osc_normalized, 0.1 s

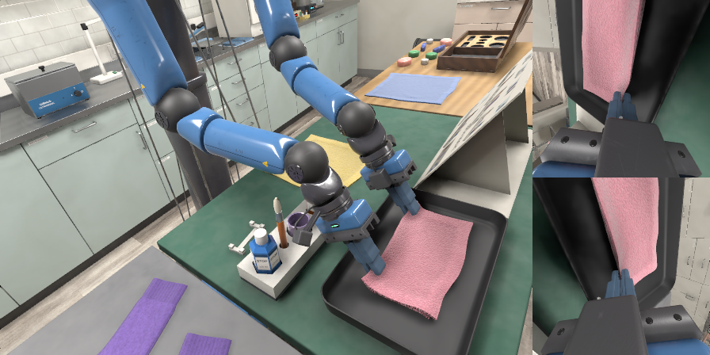R 625 -183 31, 58 1 -82, 82 1 58, 4. L 620 0 29, 57 1 -82, -82 -2 -57, 4. Base. Camera 781 -554 507, -60 57 -56, 75 64 -15

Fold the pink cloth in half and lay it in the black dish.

[0.000, 0.000, 0.000, 0.000, 0.000, 0.000, 0.49, 0.000, 0.000, 0.000, 0.000, 0.000, 0.000, 0.48, 0.000, 0.000, 0.000]
